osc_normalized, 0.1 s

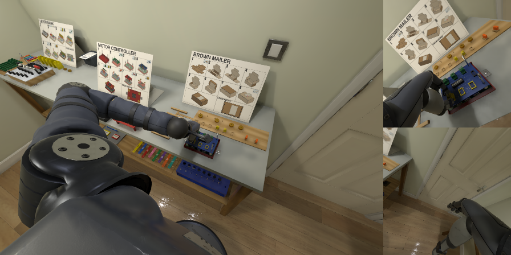R 357 -452 331, 0 0 -100, 100 0 0, 96, tips 15 -12 123, 21 106 124, 4 106 125, -13 107 122, -28 104 102. L 421 283 62, 0 1 -100, -97 -25 0, 3, tips 16 -34 124, 16 -59 125, 6 -45 63, -10 -43 55, -22 -42 51. Base. Head 38 50. Camera 110 47 621, 50 40 -77, 62 -78 0

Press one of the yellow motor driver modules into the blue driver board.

[0.000, 0.000, 0.000, 0.000, 0.000, 0.000, -1.00, 0.000, 0.000, 0.000, 0.000, 0.000, 0.000, 0.000, 0.000, 0.000, 0.000, 0.000, 0.000, 0.000, 0.000, 0.000, -0.001, 0.002, -0.003, 0.000, 0.000, 0.000, 0.89, 0.000, 0.006, 0.000, -0.001, -0.014, 0.000, 0.000, 0.000, 0.000, 0.000, 0.000, 0.000, 0.000, 0.000, 0.000, 0.000, 0.000, 0.000, 0.000, 0.000]
